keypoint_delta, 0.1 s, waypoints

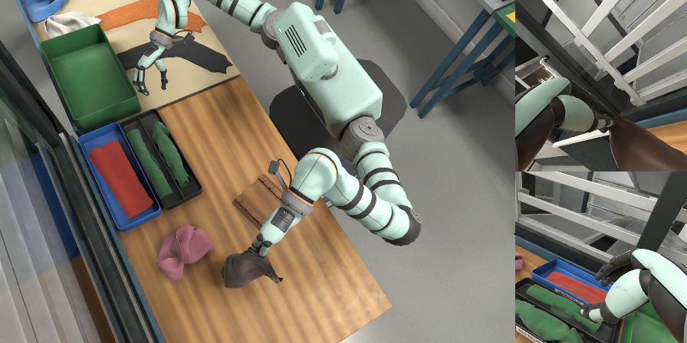R -206 916 645, 14 83 -54, -82 -21 -53, 39, tips 13 14 105, 18 65 106, 4 65 106. L 64 788 179, -30 90 -32, 45 43 78, 0, tips 14 -37 105, 18 -42 106, 4 -34 102. Base. Camera 1938, 8 91 40, 100 -8 0

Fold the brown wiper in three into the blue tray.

R500500499502502504495500500t500500500m500500500 L496458527499499499493494494t502477489i497518491m500503499 B500499500
